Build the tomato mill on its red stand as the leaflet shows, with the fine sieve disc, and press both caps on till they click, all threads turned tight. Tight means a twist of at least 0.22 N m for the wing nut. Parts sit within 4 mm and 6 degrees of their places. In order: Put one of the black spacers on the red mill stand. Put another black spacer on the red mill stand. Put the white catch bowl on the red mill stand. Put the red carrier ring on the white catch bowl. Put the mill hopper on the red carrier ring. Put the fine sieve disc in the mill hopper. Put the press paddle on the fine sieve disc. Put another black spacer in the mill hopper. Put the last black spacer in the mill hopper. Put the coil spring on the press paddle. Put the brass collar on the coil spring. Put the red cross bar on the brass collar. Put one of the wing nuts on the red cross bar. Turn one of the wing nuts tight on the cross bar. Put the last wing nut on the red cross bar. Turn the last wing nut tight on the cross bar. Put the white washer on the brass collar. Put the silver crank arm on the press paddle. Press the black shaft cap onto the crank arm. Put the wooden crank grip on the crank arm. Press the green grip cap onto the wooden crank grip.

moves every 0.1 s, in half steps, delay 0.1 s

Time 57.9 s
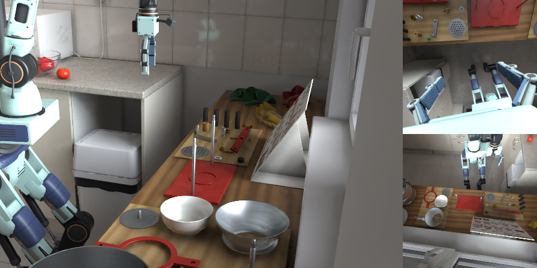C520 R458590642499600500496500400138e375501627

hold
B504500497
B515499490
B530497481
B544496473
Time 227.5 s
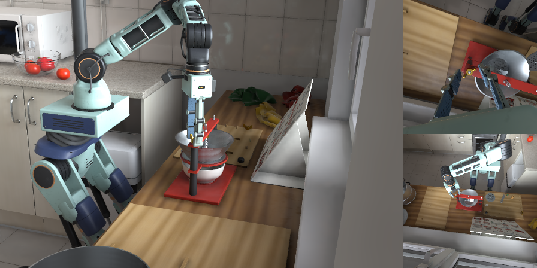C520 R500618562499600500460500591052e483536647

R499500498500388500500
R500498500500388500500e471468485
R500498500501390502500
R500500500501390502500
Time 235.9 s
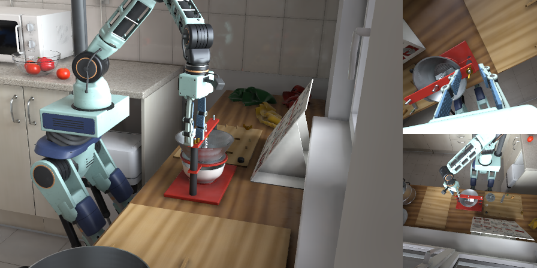C520 R500619562499600500461499408052e465519637

R500500500502390499500
R500498500500390500500
R499498498500390500500
R501500502501388502500e481492482
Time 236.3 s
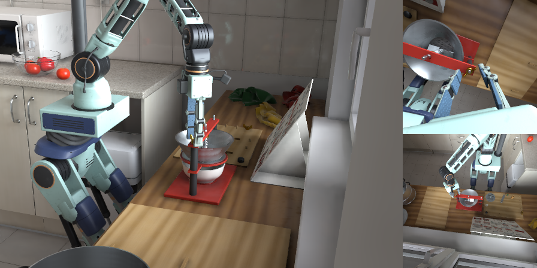C520 R500619562499600500543500410052e459515632

R500500500501390502500
R500500500500392500500
R499500498500392500500
R500500500500410500500e489496488
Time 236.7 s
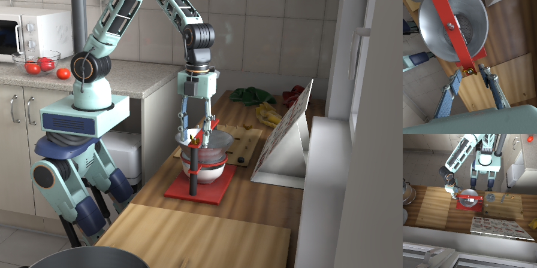C520 R500618562499600500596501473052e454513628

R500500500500430500500
R500500500500462500500
hold
R500500500
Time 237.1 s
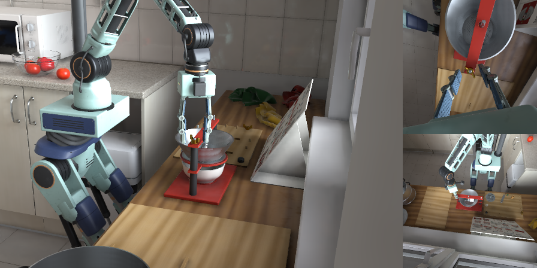C520 R500618562499600500597501524052e452512626

hold
R500500500500502500460
R500500500500512500460
R500500500500528500460
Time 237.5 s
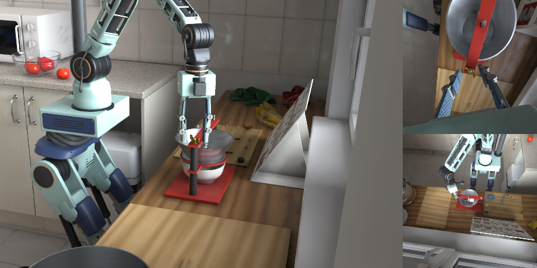C520 R500618562499600500597501523045e452512626

R500500500500562500500
R501500502500594500500
R498500501500608500500e522508519
R498500501499612498500
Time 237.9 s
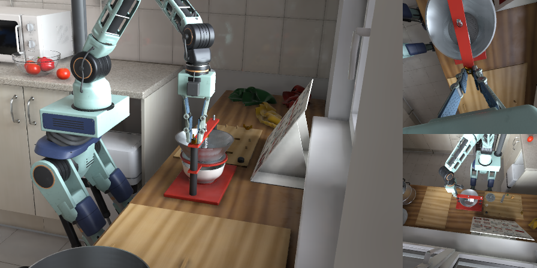C520 R500618562499600500595501470017e454513627

R500500500499612498500
R500500500500612500500e526512522
R500500500500610500500
R500500500500610500500
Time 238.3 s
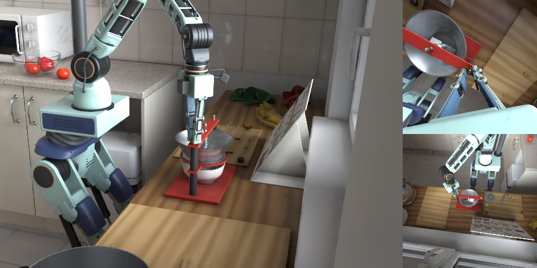C520 R500618562499600500540500409017e459515632

R502500499500612500500e528518522
R502500499500610500500
R502500499498610501500
R501500498498612501500e531522525
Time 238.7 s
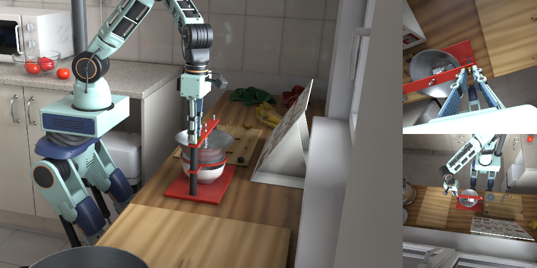C520 R500618562499600500458500409017e465518636

R501500498498612501500
R499500498498612499500e533526522
R499500498498610499500
R499500496498612501500
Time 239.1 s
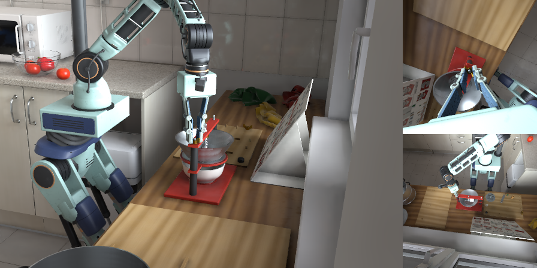C520 R500618562499600500404500472017e471523641

R499500496500612500500e534534518
R499500496498610501500
R497500497498612501500
R497500497498610501500e529538515
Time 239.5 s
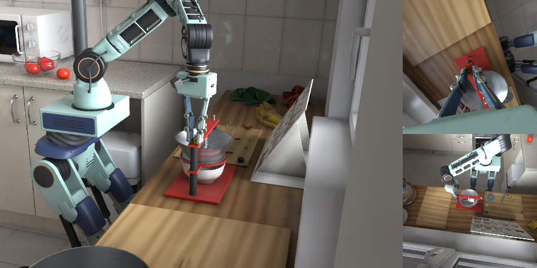C520 R501618562499600500415499553017e478530645

R498500499498612501500
R496500499498608501500e528540513
R496500499498590501500
R496500499499568502500
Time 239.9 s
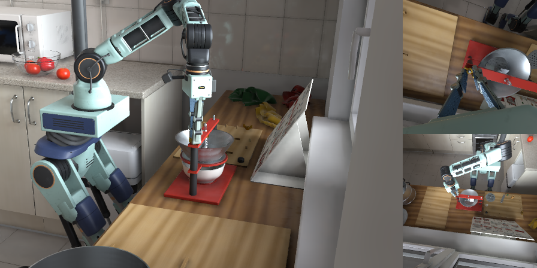C520 R501618562500600500480500598017e484538648

R496500499501558502500
R496500499500556500500
R496500501500542500500
R496500501500528500500e509516504
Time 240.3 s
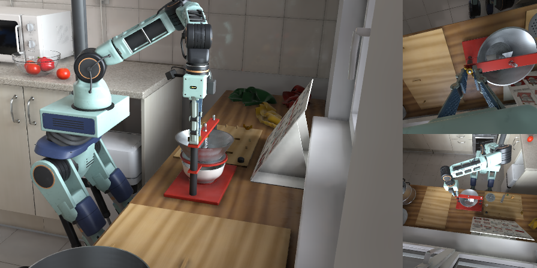C520 R501618562500600500523500597018e487542648

R500500500500496500500e500500500
hold
hold
hold
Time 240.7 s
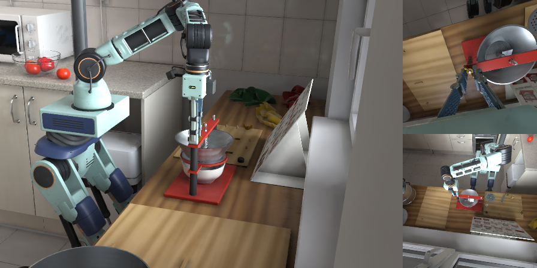C520 R501618562500600500523500597017e487543649

hold
R500500500500500500517
hold
R500498500
hold
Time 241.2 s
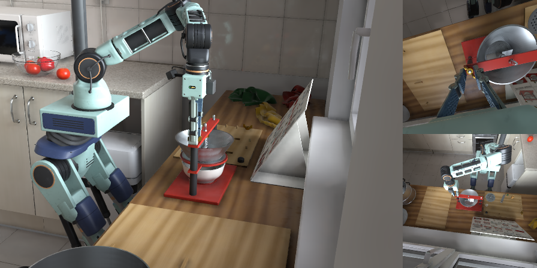C520 R501618562500600500523500597030e487542649

R500496500
R500476500
R501452504500498500500
R509446527500486500500
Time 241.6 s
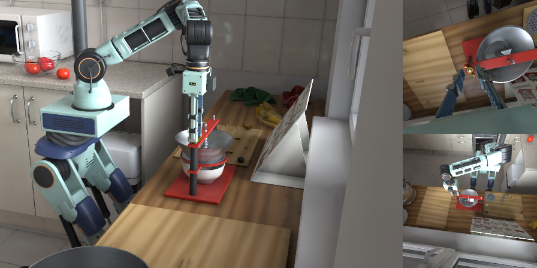C520 R501614562500600500523500597034e486541649

R518456553500474500500
R530468585500460500500e475476571
R537478608500448500500e471478586
R541488619501444502500
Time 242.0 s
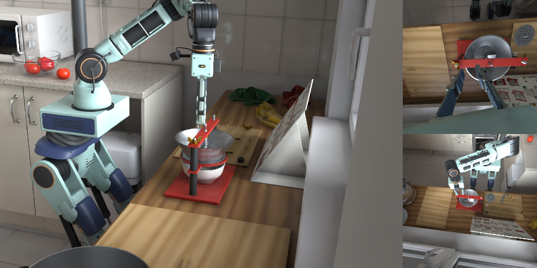C520 R506606576500600499499501600034e481535658

R541498619501442502500
R541502617502442501500
R541504617502442501500e458490567
R541508617502444499500e460496562
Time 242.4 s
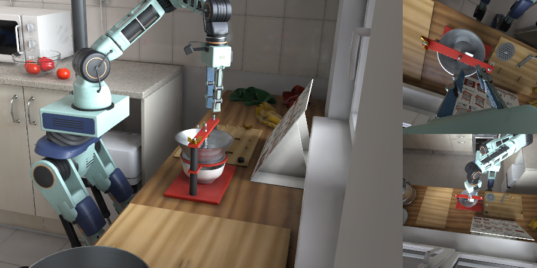C520 R515605602500600499456500590034e472531677

R541514617502444499500e460494554
R541522617502444499500e465496546
R539530612502446499500e472504542
R538540614502446499500
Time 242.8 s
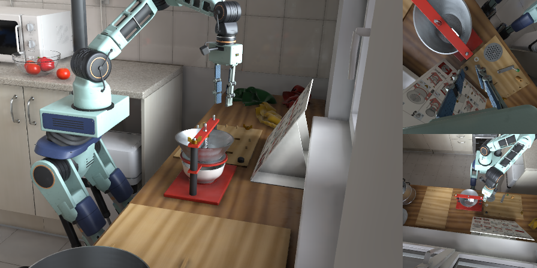C520 R524609628500600500422500563034e463530690

R538546612500446500500
R539548612500446500500
R539548610502448499500e493520529
R537546610502448499500e497524528
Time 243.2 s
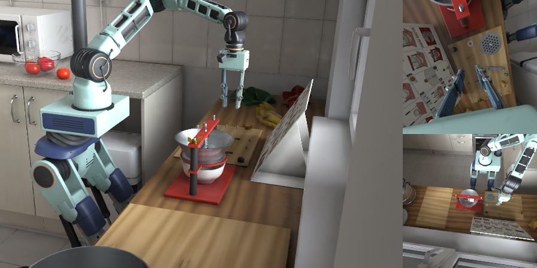C520 R532619653500600499404500526034e459532698

R537546608502448499500e500526525
R539546610502446499500e504528522
R539548610502446499500e507532521
R538548612501446498500e511534520
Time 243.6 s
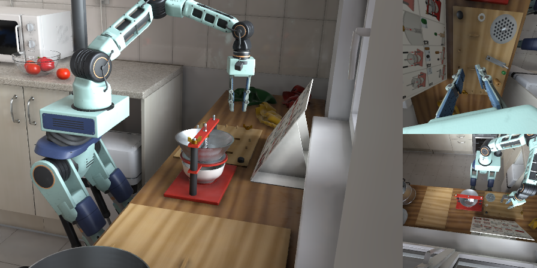C520 R541629677499600500401499486034e460539703

R537546610501448498500e515538517
R537546608502448499500e521546515
R537546604502450499500
R535544601502452499500
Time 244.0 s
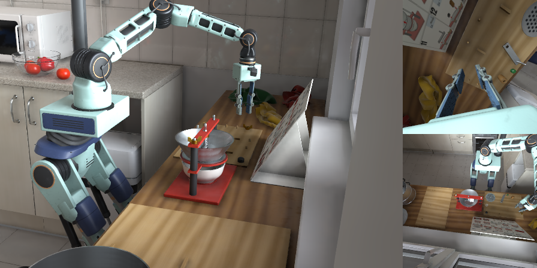C520 R549640701499600499415499448034e464548708

R530538585501458498500
R520532553501474498500
R510524522501488498500
R504514507
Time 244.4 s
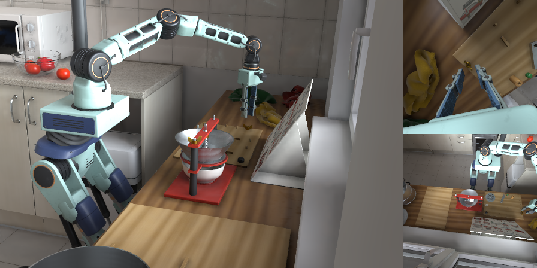C520 R555648717499600499431499427034e469559708

R503508503502498499500
hold
hold
hold
